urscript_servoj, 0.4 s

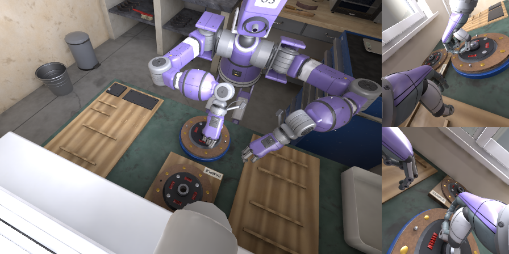R joints 118 22 -81 111 51 -94 82, 525 19 65, -2 0 -100, 100 3 -2, 0, tips 18 35 106, 19 56 107, 7 44 67, -10 41 60. L joints 142 65 -108 113 94 -48 1, 522 188 72, 0 0 -100, -69 72 0, 43, tips 14 -18 124, 23 -75 126, 6 -76 126, -10 -40 66. Torso joints 289. Base. Camera 960 51 730, -57 -17 -80, -39 92 7
servoj([2.0666, 0.3887, -1.4221, 1.9399, 0.8860, -1.6429, 1.4370]) # right
rq_move(255) # right
set_thumb([0.018, 0.035, 0.106]) # right
set_index([0.019, 0.056, 0.107]) # right
set_middle([0.007, 0.044, 0.067]) # right
set_ring([-0.010, 0.041, 0.060]) # right
servoj([2.4743, 1.1309, -1.8873, 1.9765, 1.6474, -0.8323, 0.0227]) # left
rq_move(142) # left
set_thumb([0.014, -0.018, 0.124]) # left
set_index([0.023, -0.075, 0.126]) # left
set_middle([0.006, -0.076, 0.126]) # left
set_ring([-0.010, -0.040, 0.066]) # left
set_torso([0.289])
set_base([0.000, 0.000, 0.0000])

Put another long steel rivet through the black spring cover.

servoj([2.0552, 0.3878, -1.4300, 1.9407, 0.8722, -1.6370, 1.4417]) # right
set_thumb([0.018, 0.035, 0.105]) # right
set_index([0.019, 0.054, 0.107]) # right
set_ring([-0.010, 0.041, 0.059]) # right
rq_move(140) # left
set_index([0.023, -0.076, 0.126]) # left
set_base([0.000, 0.000, -0.0001])
